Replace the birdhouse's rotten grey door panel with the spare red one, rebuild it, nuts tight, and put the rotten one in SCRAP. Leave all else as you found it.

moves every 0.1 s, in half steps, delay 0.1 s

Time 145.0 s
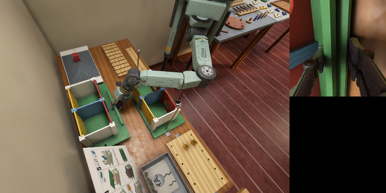C557 R470684343457587477577549540035e587630363

R500406500
R502402499
R502404499
R500406500496498506500
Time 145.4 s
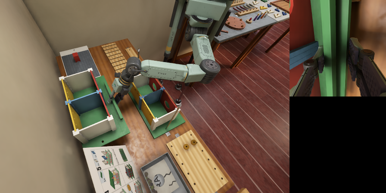C557 R470662343456587477577550540035e587618363

R498408501e502468504
R499406498
R502408499
R501406497
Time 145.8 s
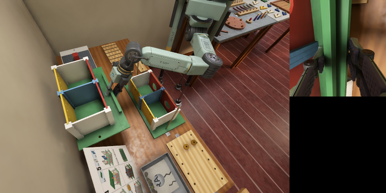C557 R470643343457587477577549541035e585609365

R500406500
R505408502
R513408505
R528412509
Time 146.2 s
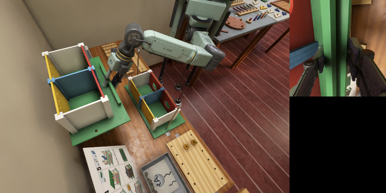C557 R471626344457587477577549541035e583602366

R541422512
R556436516
R570448523
R582464526
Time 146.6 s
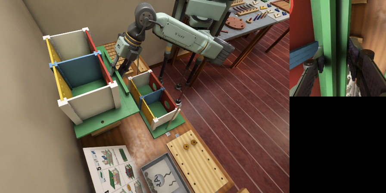C557 R483610347456587476577550540035e592594369

R588476530
R593488530e589516503
R592494529
R592496529500500504500
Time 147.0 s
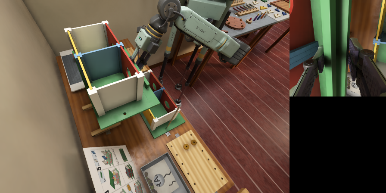C557 R500608353456586475576551540035e606594369

R594496532
R594494532
R593496530
R593496530499498503500
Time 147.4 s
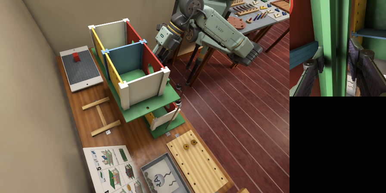C557 R522607360456586476577550540035e628599374

R593494530
R593494530
R588496528
R572496522
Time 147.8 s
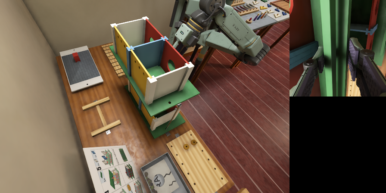C557 R540607366457587476577549541035e640602380

R557500518
R539510513
R523520507
R510522502
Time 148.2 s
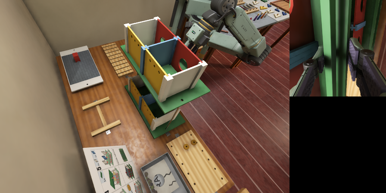C557 R551609370457587476577549541035e650608386

R503516501
hold
R501498502
hold
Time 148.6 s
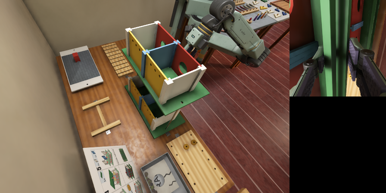C557 R552613370458587476577549541035e652611386

R500496500497500508500
R500494500496500511500
hold
hold
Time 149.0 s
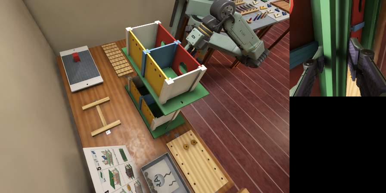C557 R552613370456586476576550541035e652613387

R500494500496500506500
R500494500494500507500
R501498502
R501502502
R499504503498500505500
